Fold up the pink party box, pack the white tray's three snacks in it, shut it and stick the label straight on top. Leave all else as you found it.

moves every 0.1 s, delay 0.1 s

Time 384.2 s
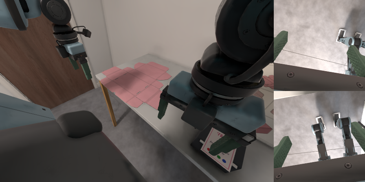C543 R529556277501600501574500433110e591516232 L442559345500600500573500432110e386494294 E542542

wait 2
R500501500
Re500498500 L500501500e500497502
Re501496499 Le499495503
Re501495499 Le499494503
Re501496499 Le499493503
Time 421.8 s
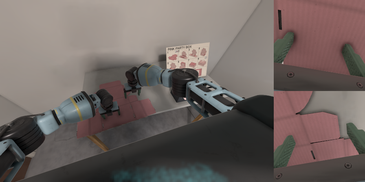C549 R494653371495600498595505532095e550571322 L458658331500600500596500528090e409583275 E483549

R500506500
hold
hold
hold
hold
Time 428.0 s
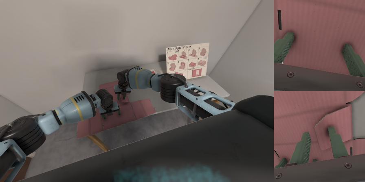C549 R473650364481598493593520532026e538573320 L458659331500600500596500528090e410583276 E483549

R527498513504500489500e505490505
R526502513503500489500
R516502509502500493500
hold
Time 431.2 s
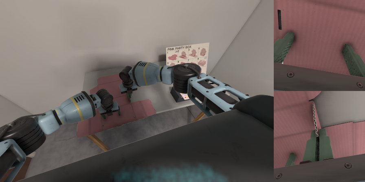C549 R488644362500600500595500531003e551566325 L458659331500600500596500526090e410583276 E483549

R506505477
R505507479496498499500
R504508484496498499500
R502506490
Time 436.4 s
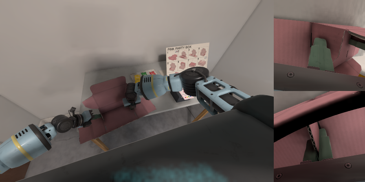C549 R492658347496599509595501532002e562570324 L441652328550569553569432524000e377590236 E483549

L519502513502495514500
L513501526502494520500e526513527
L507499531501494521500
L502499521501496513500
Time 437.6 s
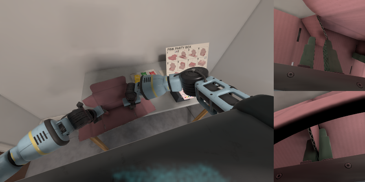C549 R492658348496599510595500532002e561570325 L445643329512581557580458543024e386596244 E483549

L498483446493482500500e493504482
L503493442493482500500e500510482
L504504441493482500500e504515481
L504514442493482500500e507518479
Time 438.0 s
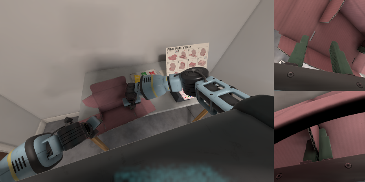C549 R492658348496599510595500532002e561570325 L445637301496586550564464568040e383599234 E483549

L503524447493483500500e509520476
L501532456494483500500e510518476
L496544481495487500500
L491548508496491500500
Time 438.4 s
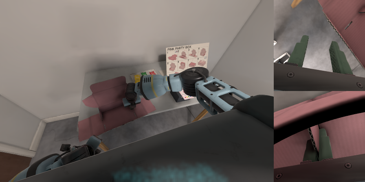C549 R492658348496599510595500532002e561570325 L446648283486590542548469582040e386604226 E483549

L486528522498490498500
L484502525501488495504
L489490524502488494500e499497508
L497491521502488495521e504501511
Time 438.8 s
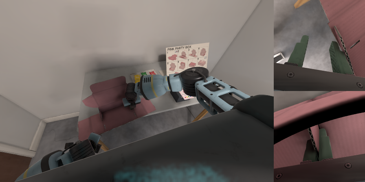C549 R492658348496599510595500532002e561570325 L440656291483591538532468589040e388607225 E483549

L506494519502488495500e511507512
L514496517502488495537e517511512
L523498517502489495500e524514515
L530499517503491495500e528515517
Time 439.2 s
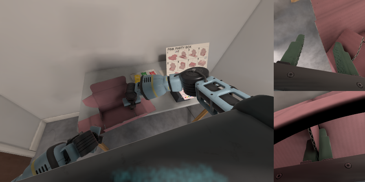C549 R492658348496599510595501532002e562570325 L444654298483591538513464592061e392609229 E483549

L528500515502495497500e526511516
L522500511500498500487e520507514
L516499510
L512501508500501500460
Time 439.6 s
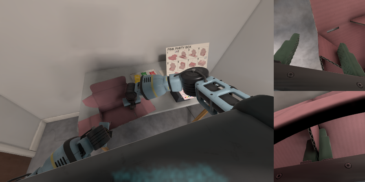C549 R492658348496599510595500532002e561570325 L455653303483591538505462592065e403614236 E483549

L511501507
L510501506
L507501504
hold
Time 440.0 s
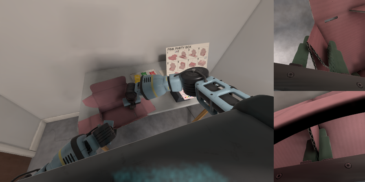C549 R492658348496599510595500532002e562570325 L459653305483591539506462592031e407615239 E483549

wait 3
L499501502
L499502503
hold
L499502503
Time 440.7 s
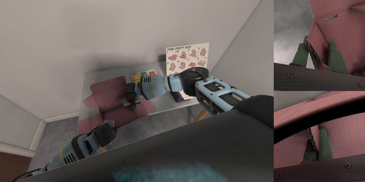C549 R492658348496599510595500532002e561570325 L460654305483591539506462592031e408615239 E483549

hold
hold
L501490497499500500534
L504478492
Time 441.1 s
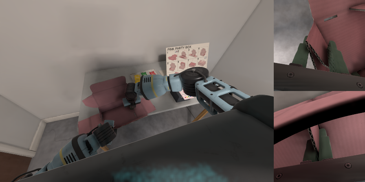C549 R492658348496599510595500532002e562570325 L460652305483591538506462592035e408615239 E483549

L506467488e501497507
L505464488500501501500e500495510
L497473496499510505500e494491513
L490486505497519510500e486486515
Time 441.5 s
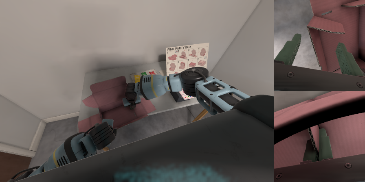C549 R492658348496599510595500532002e561570325 L462639300483590539509462592065e408614242 E483549

L486492510496524513500e482482516
L486492511496525514465e482480514
L485494511496525514500e482480511
L485496511496525513500e481479509
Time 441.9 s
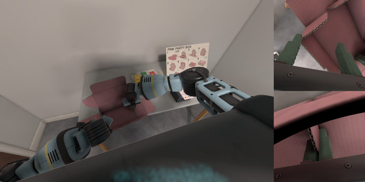C549 R492658348496599510595500532002e562570325 L456635303480589541547472584055e401607248 E483549

L486501511496525513500e482481507
L487506511496525513500e484483505
L490512510496525513500e487486503
L492517510497524512500e490489502
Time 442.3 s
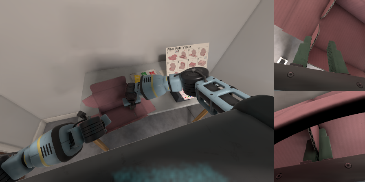C549 R492658348496599510595500532002e561570325 L450636308479587544582491557030e393597252 E483549

L492528514498518509500e494495500
L491538518498511506500e499501498
L491539519e503504498
L492534518
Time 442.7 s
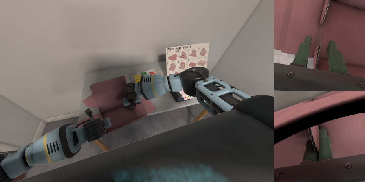C549 R492658348496599510595500532002e562570325 L447648313479586546591501541030e391596252 E483549

L493524518
L492514520
L491508521
L492509519500500500470
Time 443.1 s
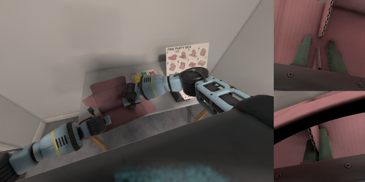C549 R492658348496599510595500532002e561570325 L444656321479587546591500541030e393598252 E483549

L495508512
L498507505
L500507501
L501509501
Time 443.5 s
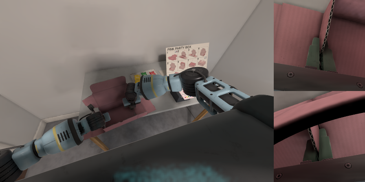C549 R492658348496599510595500532002e561570325 L442657325479587545591500541003e394597254 E483549

L501513501
L501516501
L500517500
L500517500501501500500
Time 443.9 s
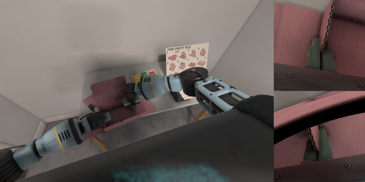C549 R492658348496599510595500532002e561571325 L442657326479587545591501541002e395597255 E483549

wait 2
R501509498 L500509501
R501503498 L500502502e497498501
R502502496496503498500 L500501504501504500500
R504501493496506498500 L500500507501507500500
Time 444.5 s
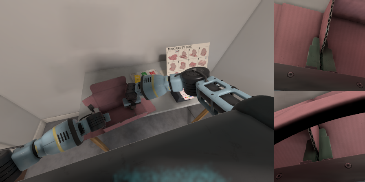C549 R493657346497599510595500531002e563570324 L443656324480587545592501539002e394596253 E483549

R505501490497507499500 L500501507501508500500
R505502490498507499500 L501501506502508500500
R504502490498506499500 L501501506502508500500
R504502490497506499500 L501502505501507500500
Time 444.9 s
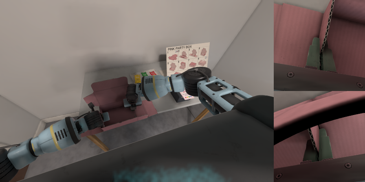C549 R495657343498600509598500521002e564570324 L442656327485587547595501530002e393594254 E483549

R502505493 L500509503501505500500
R500506496 L501515501
R500506496497499499500 L501516498
hold
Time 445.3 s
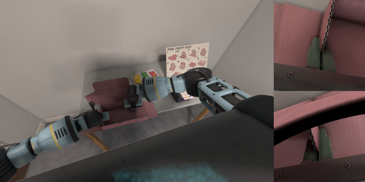C549 R495658343498600510599501515002e565571324 L442657330487587548597501524002e392594255 E483549

hold
R499502497497499499523 L500518498
R499498497e498496502 L500519498
R500485500e501488504
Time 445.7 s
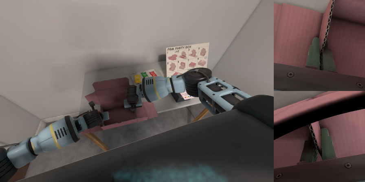C549 R495658342498600508599501516016e565571324 L442657330487587548597501524002e392594255 E483549

R501470502499500500516e507481505
R506457499499508500500
R512452493498516500500
R523464479498519500500
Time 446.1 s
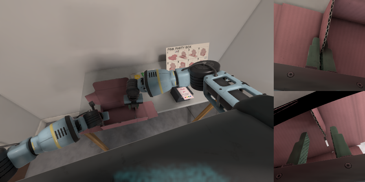C549 R497643341499600507600501508040e568564326 L442657330487587548597501524002e392594255 E483549

R532482464498520500500e536490497
R536495455498520500500e537497494
R535503455498520501500e535504491
R531517460498520501500e529513490
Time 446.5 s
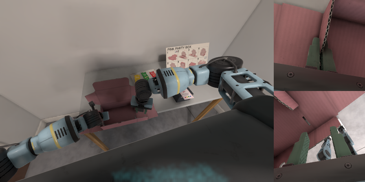C549 R510636325499600505598502479040e582559325 L442657330487587548597501524002e392594255 E483549

R525532469499520500500e519521489
R514547483499516500500e506528491
R503551498499512500500e497528493
R499536516499513500500e495518496
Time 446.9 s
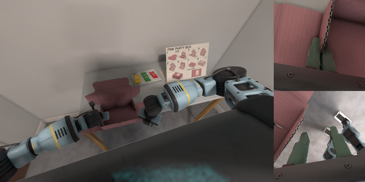C549 R519651313499600504589503454040e591567321 L442657330487587548597500524002e392594255 E483549

R496511530500515501505e497504500
R490500529500516501500
R483500522499516500521
R474499513499516500500
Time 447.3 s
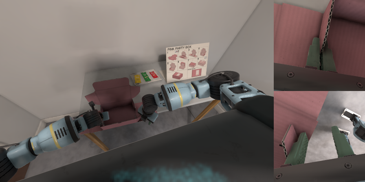C549 R515656324499600504574503433059e586572320 L442657330487587548597501524002e392594255 E483549

R468499504500515501511
R467497496500510501500
R470494493500506500496e473502504
R476494494
